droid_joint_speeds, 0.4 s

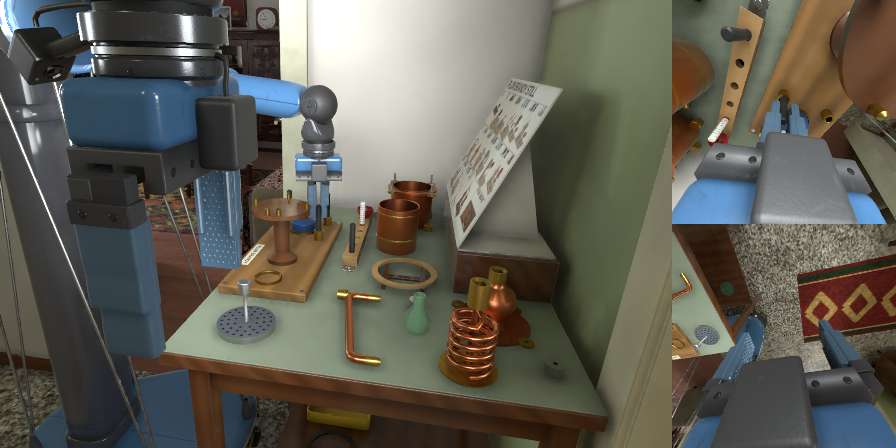R joints 39 27 80 0 -108 -39, 478 -541 1042, 0 0 -100, 0 -100 0, 94. L joints -17 -1 87 -1 -86 -58, 414 118 864, 0 1 -100, -97 -26 -1, 13. Torso joints 845. Base. Camera 613 -764 1176, -17 92 -35, 98 19 2

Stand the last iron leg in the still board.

[0.00, 0.00, 0.00, 0.00, 0.00, 0.00, 0.00, 0.00, -0.01, 0.08, 0.00, -0.07, 0.00, 0.77, 0.000, 0.000, 0.000, 0.000]
